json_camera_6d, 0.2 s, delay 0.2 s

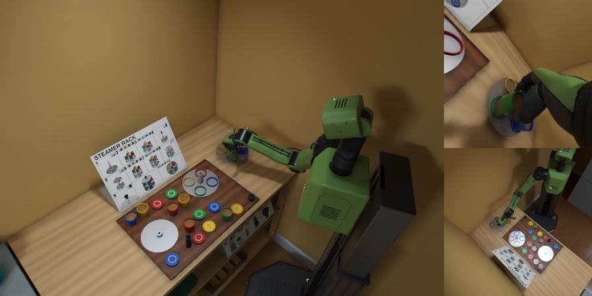R 57 7 1697, 20 53 83, -70 -51 50, 45, tips 15 17 124, 24 76 126, 6 77 125, -10 42 56. Base. Camera 1259, 4 -73 -69
{"arm": {"position": [0.057, 0.007, 1.697], "rotation": [-0.686, 0.678, -0.264, -0.699, -0.514, 0.497], "gripper": 0.045, "thumb": [0.015, 0.017, 0.124], "index": [0.024, 0.076, 0.126], "middle": [0.006, 0.077, 0.125], "ring": [-0.010, 0.042, 0.056]}, "base": [0.000, 0.000, 0.000]}

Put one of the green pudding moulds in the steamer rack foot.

{"arm": {"position": [0.060, 0.014, 1.710], "rotation": [-0.685, 0.681, -0.260, -0.700, -0.515, 0.495], "gripper": 0.030, "thumb": [0.016, 0.038, 0.120], "index": [0.023, 0.065, 0.124], "middle": [0.005, 0.066, 0.123], "ring": [-0.010, 0.042, 0.056]}, "base": [0.000, 0.000, 0.000]}
